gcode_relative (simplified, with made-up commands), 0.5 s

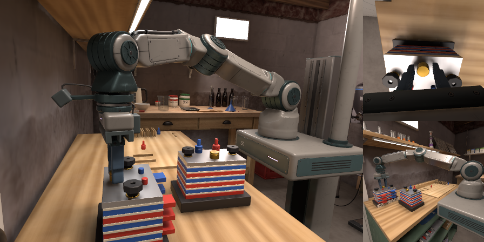R 680 315 1001, 0 0 -100, 15 -99 0, 36. Base. Camera 680 756 1180, -28 -95 -17, -96 27 4

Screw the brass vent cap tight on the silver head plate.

G91 G1 X0.1 Y-0.3 Z0.0 A0.0 B0.1 C59.3 S36.0
